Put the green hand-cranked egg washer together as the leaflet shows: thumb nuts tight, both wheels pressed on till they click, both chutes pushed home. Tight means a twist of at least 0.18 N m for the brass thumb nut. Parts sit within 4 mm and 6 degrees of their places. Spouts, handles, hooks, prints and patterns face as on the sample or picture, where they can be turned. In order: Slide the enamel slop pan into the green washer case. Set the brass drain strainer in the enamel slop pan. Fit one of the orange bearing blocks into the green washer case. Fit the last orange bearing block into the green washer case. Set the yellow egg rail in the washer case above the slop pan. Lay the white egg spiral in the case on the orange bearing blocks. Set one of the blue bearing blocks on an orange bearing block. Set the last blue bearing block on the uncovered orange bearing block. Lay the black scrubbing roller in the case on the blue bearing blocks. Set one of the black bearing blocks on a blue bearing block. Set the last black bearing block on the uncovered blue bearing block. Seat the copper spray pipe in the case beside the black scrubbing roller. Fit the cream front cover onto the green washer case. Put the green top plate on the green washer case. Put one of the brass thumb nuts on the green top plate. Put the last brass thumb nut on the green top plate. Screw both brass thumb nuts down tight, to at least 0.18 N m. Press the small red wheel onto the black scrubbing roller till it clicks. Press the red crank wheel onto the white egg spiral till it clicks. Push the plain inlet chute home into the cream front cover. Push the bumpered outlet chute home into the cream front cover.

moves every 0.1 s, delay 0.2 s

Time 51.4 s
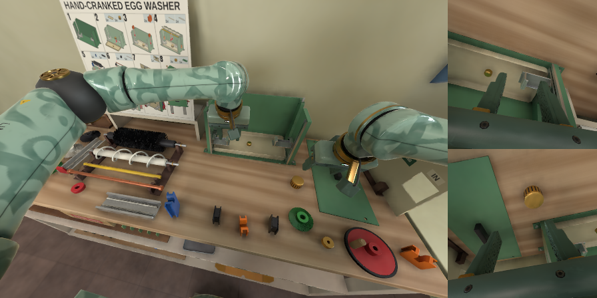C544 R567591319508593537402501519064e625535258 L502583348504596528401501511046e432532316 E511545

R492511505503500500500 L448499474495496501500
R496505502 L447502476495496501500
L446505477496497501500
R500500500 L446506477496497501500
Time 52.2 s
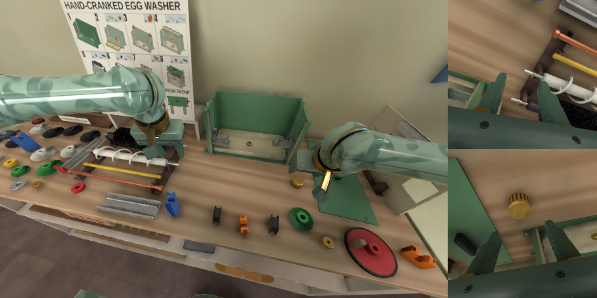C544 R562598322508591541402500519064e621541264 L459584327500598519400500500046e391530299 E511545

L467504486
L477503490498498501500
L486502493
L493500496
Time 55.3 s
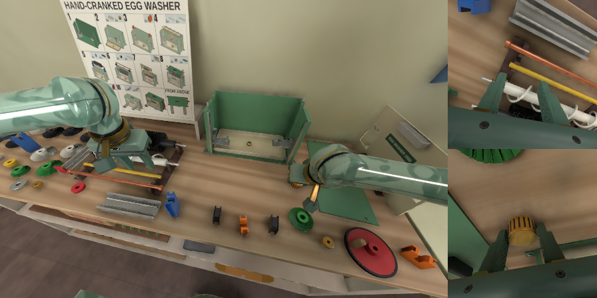C544 R562612322508591541402500519036e620549264 L440586319498599515400499496046e375534282 E511545

R500490500500500500490 L508501496
R496484503 L516501492
R490480507 L523502488
R480481513 L530503485
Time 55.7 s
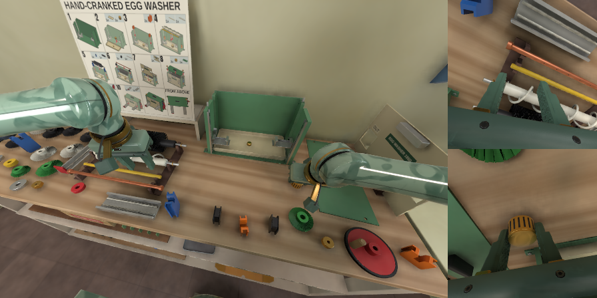C544 R562610322508591541402500519036e620548264 L442586319498599515400499496046e376534283 E511545

R469487521 L536504482
R462492527 L541504480
R459493530 L544504478
R460493533 L546504477
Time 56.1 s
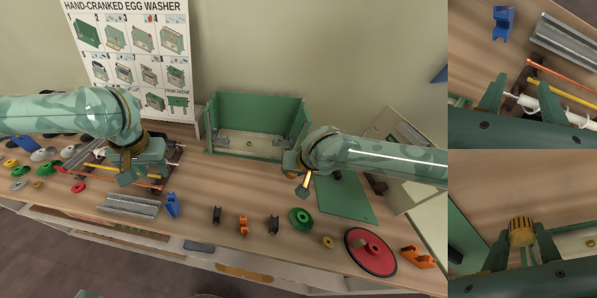C544 R554603328508591541402500519036e614545272 L454587313498599515400499496046e384532293 E511545

R462493536 L547504476
R467493540 L547504476
R474494544 L546504477
R481497545 L546504477e559496517
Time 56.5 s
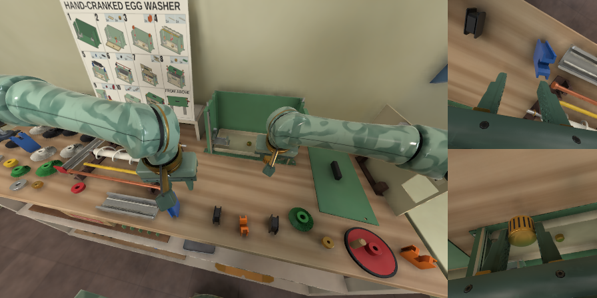C544 R537601342509591540402501519036e596544285 L473589304498599515400499496046e404527307 E511545

R486499542 L547504477e559499513
R492503536 L545504477e556499508
R497509529 L542504479e552499503
R500512521 L537503482
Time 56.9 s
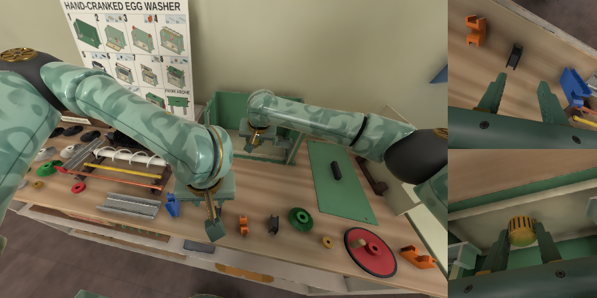C544 R528600361509591540402501519036e579545292 L493592294498599515400499496046e430525315 E511545

R502511513 L530502485
R502507507 L522501489
R502504502 L516501492
R501501500 L509500495
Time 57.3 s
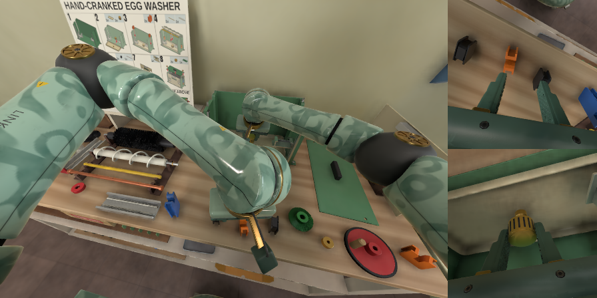C544 R527604370508591541402500519036e570548293 L509593286498599515400499496046e449523315 E511545

L504500498
hold
hold
hold
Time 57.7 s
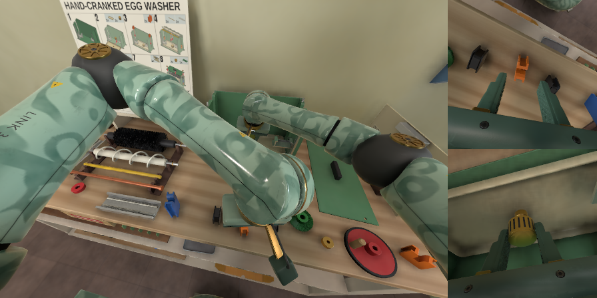C544 R528605371508591541402500519036e570549293 L513594284499599515400499496046e455523314 E511545

R499502500 L500506500
R499506501 L500513500
R499508501 L500519500499499499500e500519503
R499508500 L500521500e500522503
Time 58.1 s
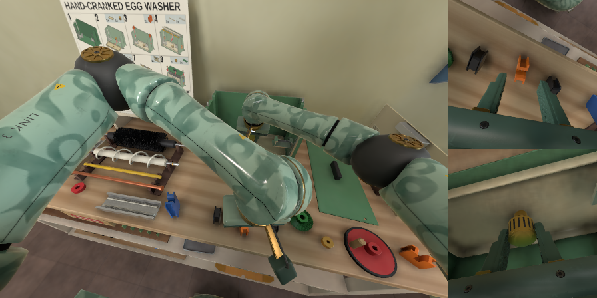C544 R527606371508591541402500519036e570549293 L513596284499599515400499496046e455524314 E511545

R499508499 L500519500e501518502
R500507499 L500516499e502513501
L500512499e502510500
L500509499e501508500
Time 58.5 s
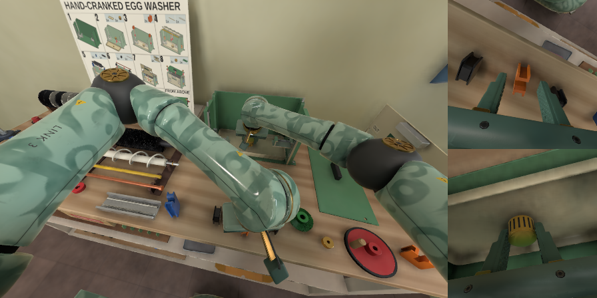C544 R527610371508591541402500519036e569552293 L514604285499599514400500495046e455532315 E511545

L500504500e501504500
Le501502500
hold
R500499500
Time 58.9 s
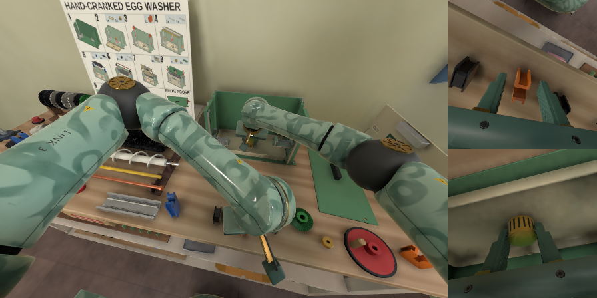C544 R527610371508591541402500519036e568552293 L514607285499599514400500495046e456535315 E511545

R500499499500500499519 L499499499500500500460
L500500499500500500460
L500500499500500500468
hold
